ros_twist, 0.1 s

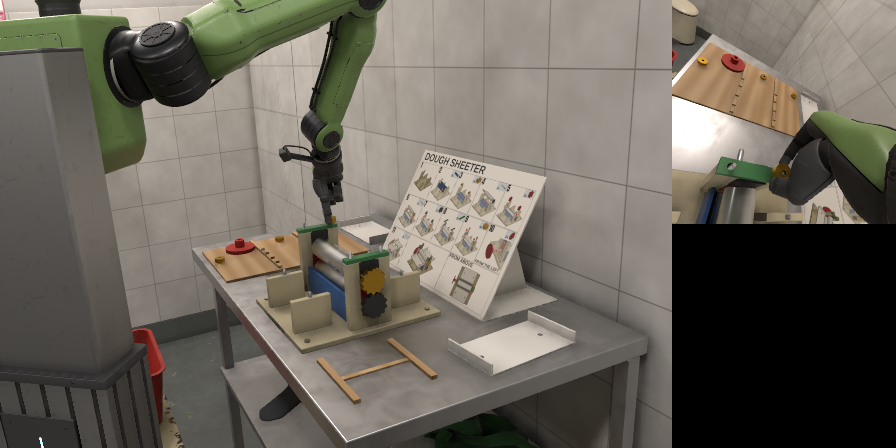R 430 -299 170, -5 -11 -99, 95 29 -8, 8, tips 17 30 124, 15 62 124, 7 43 65, -10 42 57. Base. Camera -810 -663 533, 92 26 -28, 25 -97 -6

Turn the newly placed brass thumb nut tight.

twist: {linear: {x: 0.000, y: 0.000, z: 0.000}, angular: {x: -0.31, y: -0.23, z: -0.26}}
gripper: {position: 0.000}
thumb: {thumb_x: 0.000, thumb_y: 0.000, thumb_z: 0.000}
index: {index_x: 0.000, index_y: 0.000, index_z: 0.000}
middle: {middle_x: 0.000, middle_y: 0.000, middle_z: 0.000}
ring: {ring_x: 0.000, ring_y: 0.000, ring_z: 0.000}
cmd_vel: {linear: {x: 0.000, y: 0.000}, angular: {z: 0.00}}
